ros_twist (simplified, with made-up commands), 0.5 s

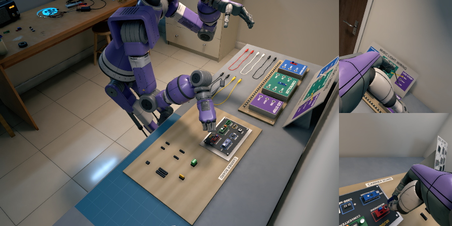R 443 -399 86, 24 -14 -96, 19 -96 19, 3, tips 15 34 125, 16 60 126, 7 45 63, -10 42 56. L 475 2 364, 34 -81 -48, -92 -39 0, 96, tips 15 12 123, 21 -106 124, 4 -106 125, -13 -107 122. Base. Camera 477 -1101 864, -21 69 -70, 96 26 -4

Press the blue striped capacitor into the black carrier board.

right_twist: {linear: {x: 0.120, y: 0.071, z: 0.010}, angular: {x: 0.33, y: 0.32, z: -0.93}}
right_gripper: {position: 0.000}
right_thumb: {thumb_x: 0.000, thumb_y: 0.000, thumb_z: 0.000}
right_index: {index_x: 0.000, index_y: 0.000, index_z: 0.000}
right_middle: {middle_x: 0.000, middle_y: 0.000, middle_z: 0.000}
right_ring: {ring_x: 0.000, ring_y: 0.000, ring_z: 0.000}
left_twist: {linear: {x: 0.000, y: 0.000, z: 0.000}, angular: {x: 0.00, y: 0.00, z: 0.00}}
left_gripper: {position: 0.096}
left_thumb: {thumb_x: 0.000, thumb_y: 0.000, thumb_z: 0.000}
left_index: {index_x: 0.000, index_y: 0.000, index_z: 0.000}
left_middle: {middle_x: 0.000, middle_y: 0.000, middle_z: 0.000}
left_ring: {ring_x: 0.000, ring_y: 0.000, ring_z: 0.000}
cmd_vel: {linear: {x: 0.000, y: 0.000}, angular: {z: 0.000}}
